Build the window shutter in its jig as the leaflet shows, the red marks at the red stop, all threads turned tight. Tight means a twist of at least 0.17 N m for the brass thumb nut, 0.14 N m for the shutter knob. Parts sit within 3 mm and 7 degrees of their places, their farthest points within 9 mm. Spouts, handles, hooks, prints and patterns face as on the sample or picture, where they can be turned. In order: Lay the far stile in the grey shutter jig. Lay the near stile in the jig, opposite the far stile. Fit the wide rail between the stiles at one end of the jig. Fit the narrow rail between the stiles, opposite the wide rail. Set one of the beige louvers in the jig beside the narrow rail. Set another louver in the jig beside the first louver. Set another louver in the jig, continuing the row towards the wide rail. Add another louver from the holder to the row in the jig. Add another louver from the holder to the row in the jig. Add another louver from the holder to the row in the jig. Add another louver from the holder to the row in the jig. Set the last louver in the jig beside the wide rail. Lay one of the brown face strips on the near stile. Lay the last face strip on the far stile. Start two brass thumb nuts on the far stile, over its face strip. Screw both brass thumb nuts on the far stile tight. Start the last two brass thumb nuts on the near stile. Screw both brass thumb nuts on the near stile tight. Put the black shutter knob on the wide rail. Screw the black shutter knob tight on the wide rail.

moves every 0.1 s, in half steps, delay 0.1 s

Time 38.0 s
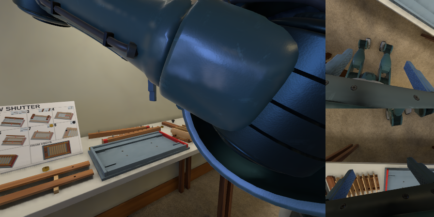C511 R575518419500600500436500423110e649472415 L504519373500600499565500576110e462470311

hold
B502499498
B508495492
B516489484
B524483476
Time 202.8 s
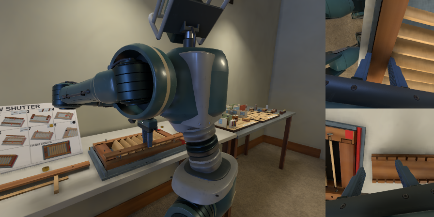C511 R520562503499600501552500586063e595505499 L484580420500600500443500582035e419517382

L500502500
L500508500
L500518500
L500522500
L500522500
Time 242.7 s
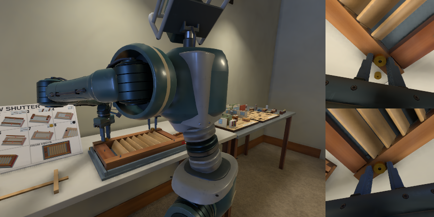C511 R484582488499600500404499473030e557520509 L425584446501600500475500403030e413513373

R500500500500388500500 L500500500500386500500
R500500500500388500500 L500500500500388500500
R500500500499390498500 L500502500500388500500
R500500500499396498500 L500500500500394500500
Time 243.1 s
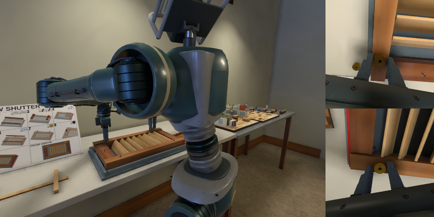C511 R485582488499600500463500407030e557519509 L425584446500600500562500422030e413514373

R500500500500432500500 L499500498500432500500e499496504
L500500500500476500500
R500498500500496500500
L500498500500500500500
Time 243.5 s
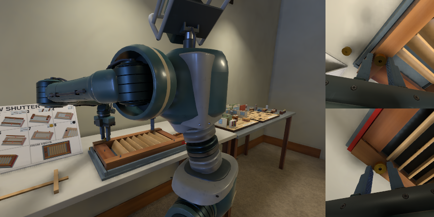C511 R485582488499600500502500400030e557519509 L425584446500600500588500453030e413514373

hold
R500502500500508500470 L500500500500508500470
R500502500500546500500 L500500500500546500500
R500500500500586500500e502500499 L500500500500586500500
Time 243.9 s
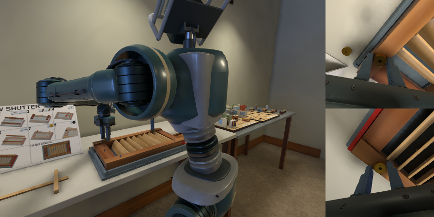C511 R485582488499600500500500400029e557519509 L425584446500600500587500451026e413514373

R499500502500608500500 L500500500500608500500
R501500502500612500500 L500500500500612500500
R501500502500612500500 L500500500500612500500
R501500502502610499500 L500500500500612500500
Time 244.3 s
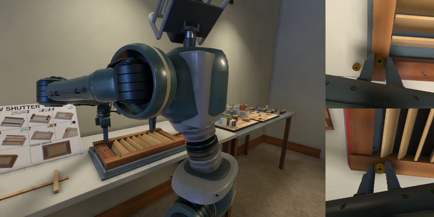C511 R485582488499600500435499424022e557520509 L425584446501600500535500406023e413513373

R501500502502610499500 L498500501500612500500
R501500502500612500500 L498500501500614500500
R501500502500612500500 L498500501501614502500
R501500502502612499500e500502500 L500500500501612502500
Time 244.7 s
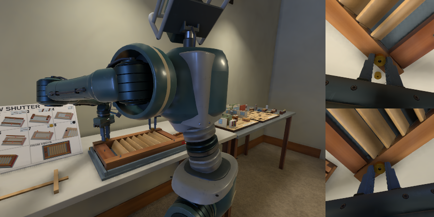C511 R484582488499600500400499493022e557522509 L425584446501600500456500410023e413513373

R501500502502612499500 L500500500501612502500
R501500502500612500500 L499500502500612500500
R501500502500610500500 L501500502500612500500
R501500502502612499500 L501500502500614500500
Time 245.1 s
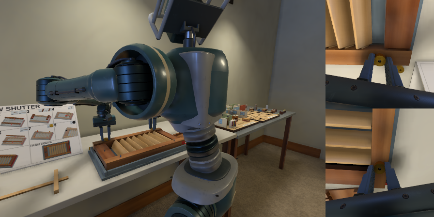C511 R484582488499600500426500568022e557523508 L425584446501600500404501471023e413512373

R501500502502612499500 L501500502501614502500
R501500502502612499500 L501500502501614502500
R501500502502612499500 L501500502500612500500
R501500502500612500500e499504498 L501500502500612500500
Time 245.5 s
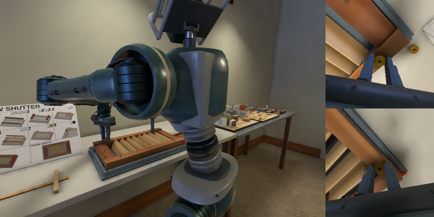C511 R484582488499600500498500600022e558525508 L425584446500600499414500550023e413512373

R500500500502612499500 L501500502500614500500
R500500500502612499500 L501500502500614500500
R500500500502612499500 L501500502500612500500
R500500500500612500500 L501500502500612500500
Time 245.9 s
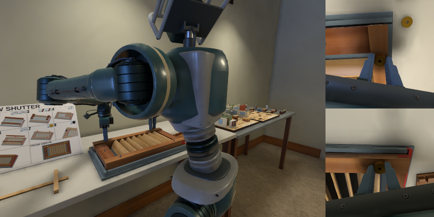C511 R484582488499600500572501570022e558527507 L425584446500600499478501597023e413512374

R500500500500610500500 L500500500500612500500
R500500500500610500500 L500500500500612500500e500494500
R500500500500610500500 L500500500500612500500
R500500500500610500500 L500500500500612500500
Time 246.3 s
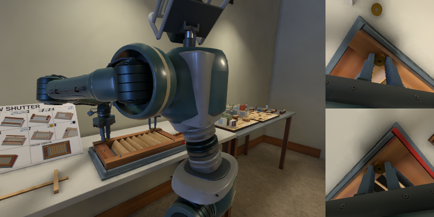C511 R484582488499600500600501496022e558529507 L425584446500600500556500583023e413511374

R500500500502612499500 L500500500500612500500
R500500500502604499500 L500500500500606500500
R500500500500566500500e501502502 L500500500500568500500
R500500500500526500500 L500500500500526500500
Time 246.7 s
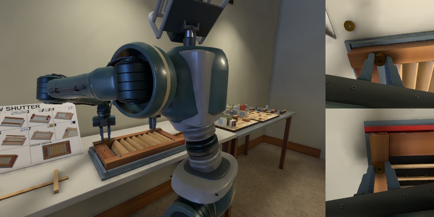C511 R484582488499600500568501427022e558532506 L425584446500600500598500518023e413511374

L500500500500504500500
hold
R500500500500492500510 L500500500500492500510
R500500500500456500508 L500500500500456500507e501496502
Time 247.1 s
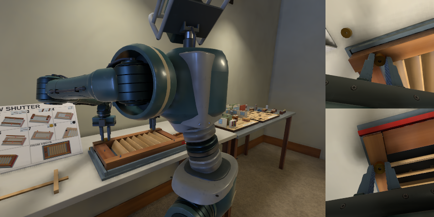C511 R484582488499600500559500419022e558531506 L425584446500600500600500506023e413511374

R500500500500414500500 L500500500500414500500
R501500502500394500500 L500500500500394500500
R501500502500390500500 L500502500500390500500
R500500500500388500500 L500500500500388500500
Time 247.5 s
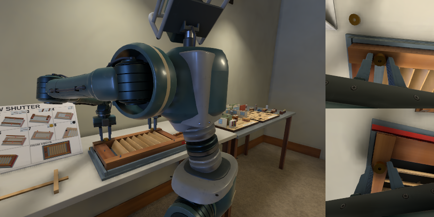C511 R484582488499600500591501459030e558530506 L425584446500600500584500555030e413511374

R500500500500388500500 L500500500500388500500
R500500500500388500500 L500500500500388500500e500498500
R500500500500390500500 L500500500500388500500
R500500500500388500500 L500500500500388500500
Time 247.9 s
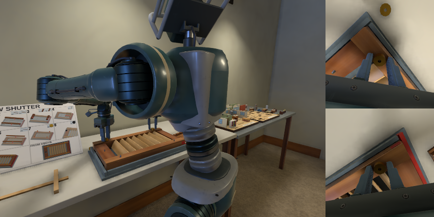C511 R484582488499600500593501537030e558528507 L425584446500600500518500598030e413511374

R500500500499388498500 L500500500500388500500
R499500498499388498500 L500500500500388500500
R498498501498390501500 L500500500500388500500
R500500500498390501500 L500500500500390500500e499496498
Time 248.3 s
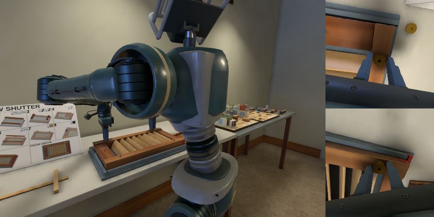C511 R484582488500600500536500593030e557526508 L425584446500600499441501580030e413512374

R501500502500388500500e499484504 L500500500502390499500
R500500500500388500500 L500500500500388500500
R500498500500388500500 L500500500500388500500
R500500500500390500500 L500500500500390500500
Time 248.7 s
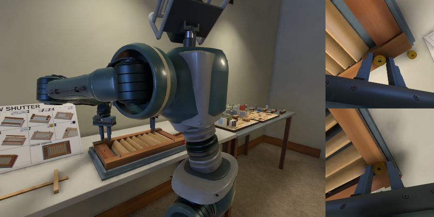C511 R484582488499600500449500586030e557523508 L425584446501600499400501502030e413512374

R500500500500390500500 L500500500500388500500
R500500500500388500500 L500500500500388500500
R500500500500388500500 L500500500500388500500
R500500500499388498500 L500500500500388500500
